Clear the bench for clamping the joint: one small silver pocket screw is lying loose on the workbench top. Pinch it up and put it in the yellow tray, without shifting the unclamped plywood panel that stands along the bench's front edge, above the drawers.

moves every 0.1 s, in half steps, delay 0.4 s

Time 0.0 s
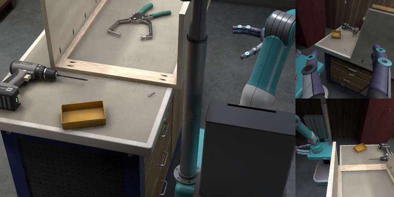C539 R575726599402517492488478597106t500437622i510562623m490562623e597686556

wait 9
R497500499t500501500i500499500m500499500
R482502497504498491500t500509500i500491500m500491500
R464502494508494482500t500512500i500488500m500488500
R446504490510492473500t500511499i500489499m500489499
R435508487511490468500t500508499i500490499m500490499
R430512488514490464500t500507499i500489496m500489496
R429516486514490464500t500506500i500488492m500488492
R429518486512492465500t500506499i500486487m500486487
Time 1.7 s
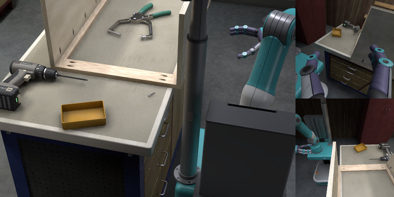C539 R571727598404525490484476596092t500446623i510552624m490552624e591684552

R429522486512492465500t500506495i500488489m500488489
R429524486514492464500t500508492i500489493m500489493
R427528487514492464500t500509490i500490498m500490498
R427532487514492464500t500511490i500489499m500489499
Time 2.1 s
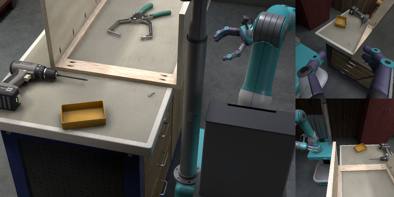C539 R556730595414549487470473592069t500455622i510538618m490538618e583681543

R427536490512492465500t500509494i500495500m500495500
R428540492512492465500t500507497i500495500m500495500
R428544496511492463500t500506499
R429550498511492463500t500506500
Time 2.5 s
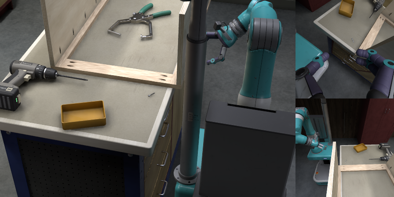C539 R544735593427567487460473587048t500463615i510526609m490526609e579680536

R429554502511494463500t500504499i500499499m500499499
R431558508511494463500t500507498i500496498m500496498
R430562516511494463500t500503500i500499500m500499500
R432568526509494464500t500504499i500496499m500496499
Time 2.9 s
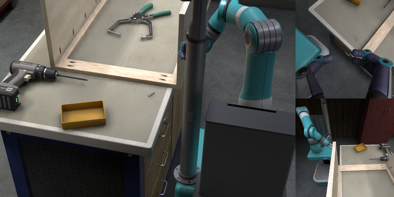C539 R529743591447584490448477583031t500473608i510519609m490519609e578680535

R438568532507496465500t500502501i500501501m500501501
R449564539505496469500
R460556542505496474500
R472544540505498481500
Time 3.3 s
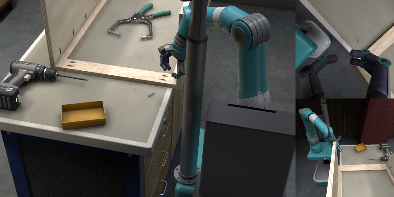C539 R513757593474597496439487578021t500480608i510516608m490516608e565683548

R482532532504500486500i500501500m500501500
R491518519500500493500
hold
R501500502
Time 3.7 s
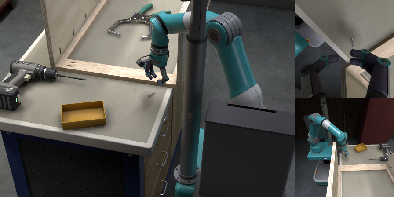C539 R503769601495600499435498576020t500482608i510516609m490516609e550692559

hold
R500502500
R501516502500496500500
R499534503500492500500
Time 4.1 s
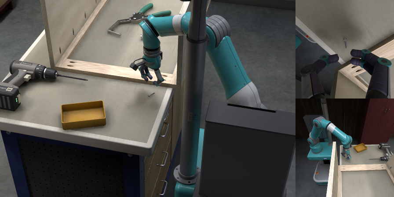C539 R501772604500600500435500576021t500482608i510517609m490517609e547694562

R499546503500488500500
R499552503500488500500
R499548503500492500500
R501542502500496500500
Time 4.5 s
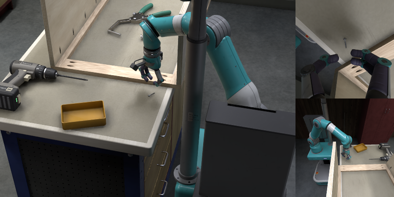C539 R501774604500600500433500575021t500482608i510517609m490517609e546695563

R500532500
R500522500
hold
R500504500
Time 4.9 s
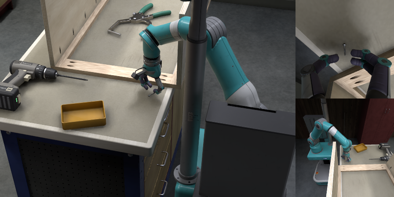C539 R501784605500600500429501570021t500482608i510517609m490517609e544698565

hold
hold
Rt500505500i500495500m500496500
hold
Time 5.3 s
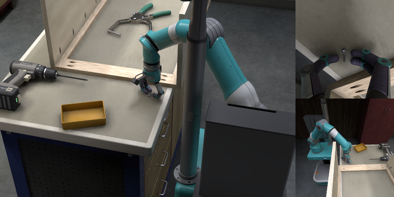C539 R501788605500600500428500570021t500482608i510517609m490517609e543699566

Rm500496500
Rt500503501i500496501m500496501
Ri500496501m500496501
Rt500502501i500496501m500496501
Rt500503500i500495500m500495500
Rt500504500i500495500m500495500
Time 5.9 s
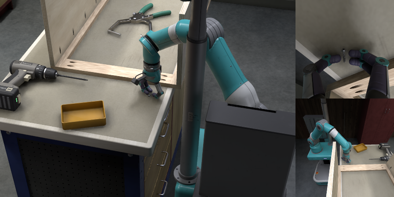C539 R501788605500600500428500570013t500486608i510513608m490514608e543699566

Ri500495500m500495500
Rt500504500i500496500m500495500
Rt500499500i500501500m500501500
Rt500501499i500499499m500499499
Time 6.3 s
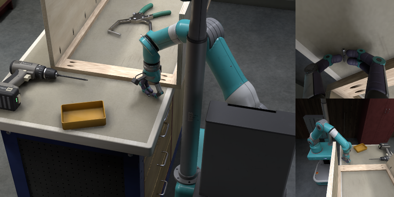C539 R501788605500600500428500570004t500489608i510508609m490509609e543699566

Rt500502498
Ri500498499m500498499
R502498499
R502488499
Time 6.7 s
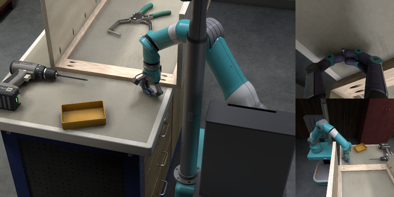C539 R501788605500600500428500570000t500491608i510505609m490506609e543699566

R500480500
R500478500
R496476498501496502500
R489470493501494502500
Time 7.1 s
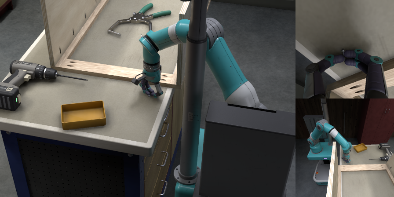C539 R501788605500600500428500570000t500492607i510505608m490506608e543698566

R476462486504490502500
R465460479504488502500
R458462476503486505500
R458470476503486505500
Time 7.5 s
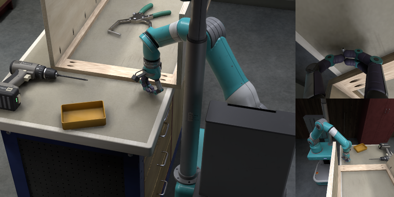C539 R501783604499600500427499568000t500492607i510505608m490506608e545697564

R468480482502490503500
R485490490
hold
R500500500
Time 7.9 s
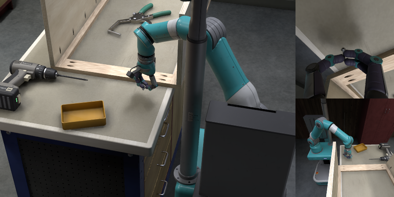C539 R493775600497600502422496562000t500492607i510505608m490506608e543695560

hold
R490496494501498502500
R472488484502492503500
R453482472503486505500
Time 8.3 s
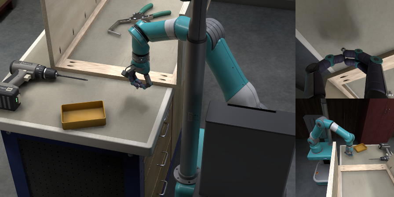C539 R490773599496600503420495559000t500492607i510505608m490506608e543695559

R439480464504484507500
R426482458504480507500
R416486452504478507500
R410492449504476507500
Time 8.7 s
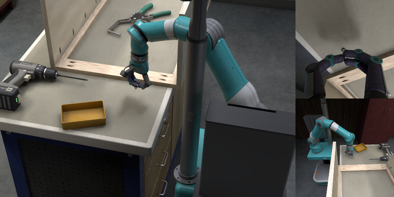C539 R487772596494600504418493557000t500492607i510505608m490506608e541696558

R409500447504476507500
R408510445503476505500
R409522447501476506500
R417534454500478504500
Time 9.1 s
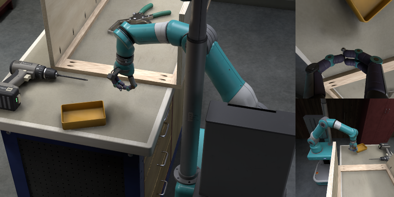C539 R471769587489599506411488544000t500492607i510505608m490506608e534700554

R430544460502480503500
R445548470502486503500
R462550478
R476544486
